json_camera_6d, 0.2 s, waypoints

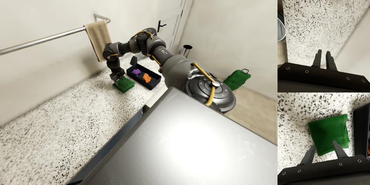R -161 -91 798, 4 52 85, 66 -65 37, 58. L -500 256 295, -23 18 96, -73 -68 -5, 16. Base. Head -48 52. Camera 907, 0 -61 -79
{"right": {"position": [-0.161, -0.091, 0.798], "rotation": [-0.747, -0.554, 0.367, 0.664, -0.652, 0.367], "gripper": 0.058}, "left": {"position": [-0.500, 0.256, 0.295], "rotation": [-0.646, 0.706, -0.292, -0.727, -0.685, -0.047], "gripper": 0.016}, "base": [0.000, 0.000, 0.000], "head": [-0.836, 0.909]}

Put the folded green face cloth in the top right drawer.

{"right": {"position": [-0.182, -0.081, 0.803], "rotation": [-0.748, -0.526, 0.405, 0.658, -0.668, 0.349], "gripper": 0.058}, "left": {"position": [-0.500, 0.256, 0.295], "rotation": [-0.646, 0.706, -0.291, -0.727, -0.685, -0.046], "gripper": 0.016}, "base": [0.000, 0.000, 0.000], "head": [-0.833, 0.909]}
